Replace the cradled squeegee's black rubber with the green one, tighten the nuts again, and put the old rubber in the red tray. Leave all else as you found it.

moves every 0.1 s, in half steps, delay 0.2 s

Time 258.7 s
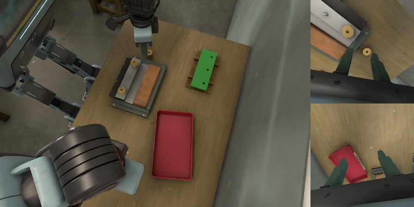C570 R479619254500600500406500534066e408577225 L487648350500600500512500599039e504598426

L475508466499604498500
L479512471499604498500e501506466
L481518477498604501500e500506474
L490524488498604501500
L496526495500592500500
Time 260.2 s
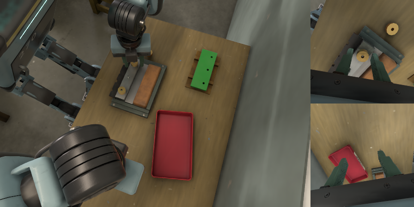C570 R479619254500600500406500534066e408577225 L481656341500600500600500504036e505604415

L500500500
L500500500500492500500
L500500500500452500500
L500500500500410500500e500496500
L500500500502388499500
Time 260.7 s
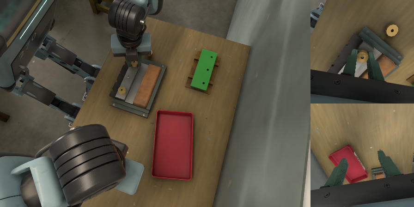C570 R479619254500600500406500534066e408577225 L481656341500600500598500519022e505605415

L501500502502384499500
L501500502502384499500
L501500502503384500500e500496500
L500500503503386500500
L500500503503386500500
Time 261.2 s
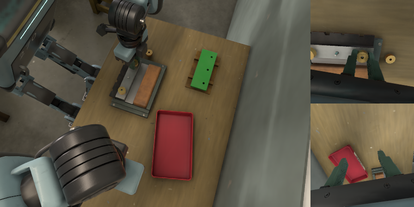C570 R479619254500600500406500534066e408577225 L481656342500600499520501598022e505605416

L500500503503384500500e500498497
L498500501502384503500
L498500501502386503500
L498500501502384503500e499496496
L498500501502384503500
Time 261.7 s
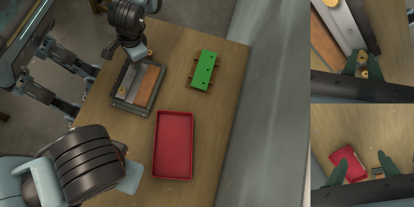C570 R479619254500600500406500534066e408577225 L481656342501600499430501572022e505605416

L498502501502384503500
L498502501501384502500e500500500
L498502501500386503500
L498500501501386504500
L498500501500384503500e500500500
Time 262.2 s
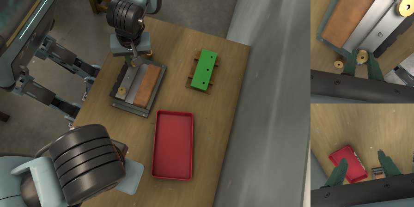C570 R479619254500600500406500534066e408577225 L481656342501600500404501472022e505604415

L498500501500384503500
L498500501500386503500
L498500501500386503500e500500503
L498500501500384503500
L498500501500384503500
